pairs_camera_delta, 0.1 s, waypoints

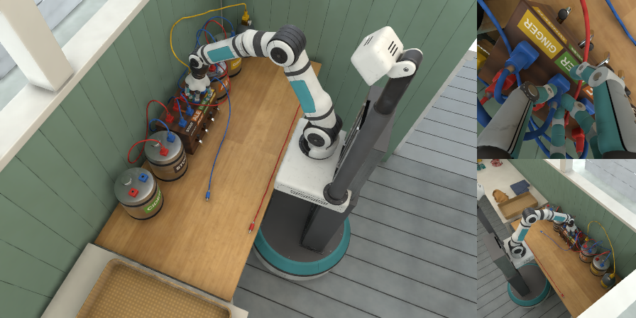R -192 -290 1546, -17 43 89, -51 73 -45, 10, tips 0 -13 148, 41 -13 151, 7 10 147, -6 13 146, -66 -22 155. Base. Camera 1395, 0 -51 -86

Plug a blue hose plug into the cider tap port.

position x=+2 y=+14 z=+22 rotation rx=-0.1 ry=+0.1 rz=-0.1 grip=+20 thumb thumb_x=+0 thumb_y=+38 thumb_z=-33 index index_x=+0 index_y=+0 index_z=+0 middle middle_x=-20 middle_y=-29 middle_z=-28 ring ring_x=+19 ring_y=-30 ring_z=-28 little little_x=-5 little_y=-2 little_z=-2 | base forward=+0 left=-1 turn_left=+0.0
